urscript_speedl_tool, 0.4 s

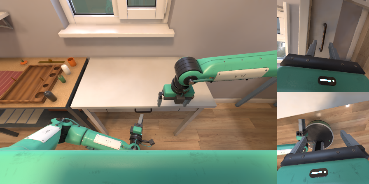R 158 454 267, 0 100 1, 100 0 1, 110. L 20 674 292, 25 16 96, 0 99 -17, 39. Base. Head 0 53. Camera 1376, 0 80 60, 100 0 0

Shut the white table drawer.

speedl(in_tool([0.000, 0.000, 0.000, 0.00, 0.00, 0.00]), a=5) # right
rq_move(0) # right
speedl(in_tool([0.001, 0.001, -0.068, 0.00, 0.00, 0.00]), a=5) # left
rq_move(165) # left
set_base([0.000, 0.000, 0.000])
set_head([0.00, 0.00])
